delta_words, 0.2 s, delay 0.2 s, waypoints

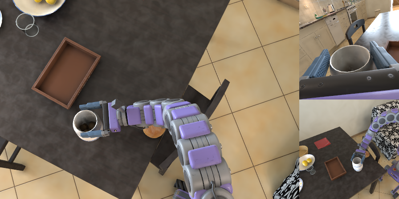R -237 1299 241, -99 8 -11, -10 11 99, 91. Camera 1358, -1 97 24, 100 1 0

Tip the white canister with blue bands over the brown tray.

R left 10 up 16 away 16 tipnear 8 cw 5 close 10
